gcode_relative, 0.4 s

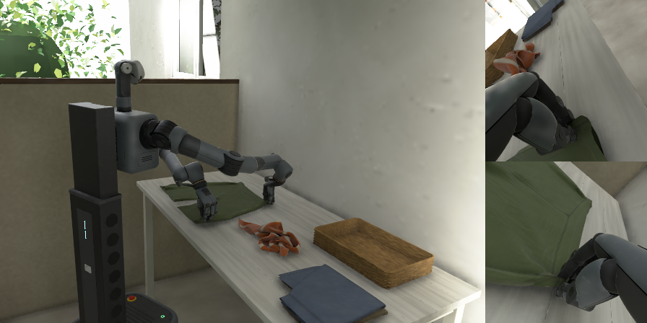R 593 -430 825, -3 -1 -100, 54 84 -2, 0, tips 17 42 123, 25 59 124, 6 57 125, -13 51 121. L 195 -347 837, 0 0 -100, 16 99 0, 0, tips 15 -34 123, 24 -48 124, 6 -48 125, -13 -48 121. Base. Camera -1033 -1388 1548, 79 55 -27, 58 -81 4

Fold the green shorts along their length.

T1 G91 G1 X3.0 Y5.7 Z25.0 A-0.3 B-0.2 C-0.8 S0.0
T2 G91 G1 X4.5 Y10.1 Z30.8 A0.6 B-0.2 C0.5 S0.0
T2 M100 (middle) 0.0 1.1 -0.9
